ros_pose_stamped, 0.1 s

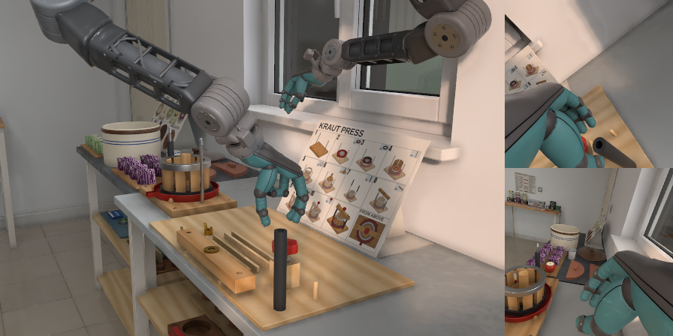R 399 -67 312, -3 45 -89, 87 45 20, 20, tips 15 29 124, 23 64 125, 6 64 126, -10 40 66. L -210 -128 186, 1 1 -100, -63 78 0, 39, tips 15 -19 124, 24 -74 125, 6 -74 125, -10 -40 66. Base. Camera -1045 -234 466, 96 18 -22, 18 -98 0
right_pose: {position: {x: 0.3988, y: -0.0671, z: 0.3123}, orientation: {x: -0.489, y: -0.841, z: -0.193, w: 0.129}}
right_gripper: {position: 0.0199}
right_thumb: {thumb_x: 0.0150, thumb_y: 0.0293, thumb_z: 0.1244}
right_index: {index_x: 0.0232, index_y: 0.0638, index_z: 0.1254}
right_middle: {middle_x: 0.0061, middle_y: 0.0644, middle_z: 0.1255}
right_ring: {ring_x: -0.0099, ring_y: 0.0402, ring_z: 0.0659}
left_pose: {position: {x: -0.2105, y: -0.1275, z: 0.1861}, orientation: {x: -0.335, y: 0.942, z: 0.001, w: 0.007}}
left_gripper: {position: 0.0394}
left_thumb: {thumb_x: 0.0150, thumb_y: -0.0194, thumb_z: 0.1241}
left_index: {index_x: 0.0240, index_y: -0.0738, index_z: 0.1254}
left_middle: {middle_x: 0.0064, middle_y: -0.0739, middle_z: 0.1255}
left_ring: {ring_x: -0.0101, ring_y: -0.0404, ring_z: 0.0661}
base: {forward: 0.0000, left: 0.0000, turn_left: 0.000}

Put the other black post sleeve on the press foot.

right_pose: {position: {x: 0.3989, y: -0.0672, z: 0.3124}, orientation: {x: -0.489, y: -0.841, z: -0.193, w: 0.128}}
right_thumb: {thumb_x: 0.0149, thumb_y: 0.0290, thumb_z: 0.1243}
right_index: {index_x: 0.0235, index_y: 0.0632, index_z: 0.1251}
right_middle: {middle_x: 0.0061, middle_y: 0.0646, middle_z: 0.1256}
right_ring: {ring_x: -0.0099, ring_y: 0.0402, ring_z: 0.0660}
left_pose: {position: {x: -0.2093, y: -0.1283, z: 0.1658}, orientation: {x: -0.335, y: 0.942, z: 0.005, w: 0.007}}
left_gripper: {position: 0.0366}
left_thumb: {thumb_x: 0.0150, thumb_y: -0.0223, thumb_z: 0.1241}
left_index: {index_x: 0.0241, index_y: -0.0708, index_z: 0.1254}
left_middle: {middle_x: 0.0064, middle_y: -0.0708, middle_z: 0.1255}
left_ring: {ring_x: -0.0101, ring_y: -0.0404, ring_z: 0.0655}
base: {forward: -0.0001, left: -0.0001, turn_left: 0.000}
